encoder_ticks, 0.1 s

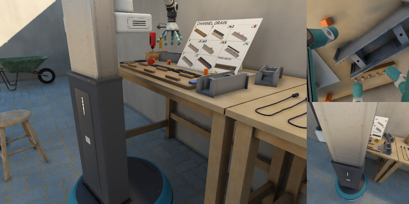R joints -22 55 68 0 57 22, 683 247 998, -1 -1 -100, 100 -1 -1, 96, tips 0 -56 146, 113 -37 129, 33 45 147, -33 45 147, -113 -37 129. Torso joints 804. Base. Camera -501 -833 1100, 64 69 -34, 73 -68 -1
1802,2674,2825,2045,2701,2304,96,0,-56,146,113,-37,129,33,45,147,-33,45,147,-113,-37,129,804,0,0,2048

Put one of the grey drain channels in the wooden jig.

1795,2761,2686,2047,2743,2300,96,0,-57,146,113,-37,128,33,45,147,-33,45,147,-113,-37,128,804,0,0,2048
